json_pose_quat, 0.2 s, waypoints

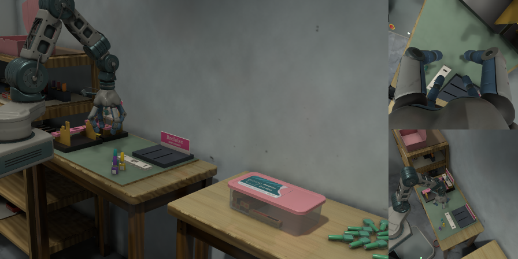R 508 -30 127, 0 1 -100, 92 -39 -1, 72, tips 0 -45 157, 46 0 157, 0 46 157, -46 0 157. Camera -843 -1136 635, 85 45 -28, 48 -88 4
{"arm": {"position": [0.508, -0.030, 0.127], "rotation": [0.005, -0.835, -0.551, -0.002], "gripper": 0.072, "thumb": [0.000, -0.045, 0.157], "index": [0.046, 0.000, 0.157], "middle": [0.000, 0.046, 0.157], "ring": [-0.046, 0.000, 0.157]}}

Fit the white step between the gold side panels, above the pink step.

{"arm": {"position": [0.500, -0.083, 0.111], "rotation": [0.003, -0.893, -0.449, -0.004], "index": [0.045, 0.000, 0.157], "ring": [-0.045, 0.000, 0.157]}}
